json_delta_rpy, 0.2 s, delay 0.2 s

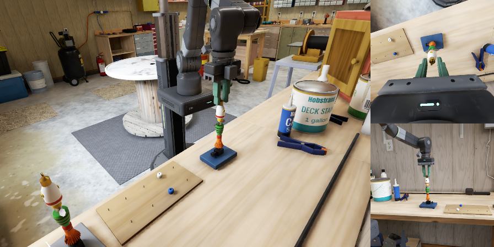R 565 -229 239, 0 0 -100, 0 100 0, 25. Camera 1022 -670 495, -74 48 -48, 56 82 -4

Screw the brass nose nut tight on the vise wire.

{"arm": {"grip": 0.17}}
